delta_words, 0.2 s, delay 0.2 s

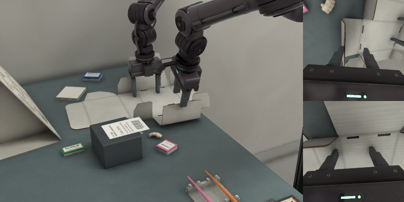R -38 600 1271, 0 100 1, 95 0 31, 77. L 71 518 1055, -11 93 34, -28 -36 89, 49. Base. Camera 614, -1 45 89, 100 3 0

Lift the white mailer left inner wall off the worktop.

R right 3 down 13 tipaway 0 open 1 L left 21 up 29 away 58 tipaway 4 tipleft 1 close 12 B500500500
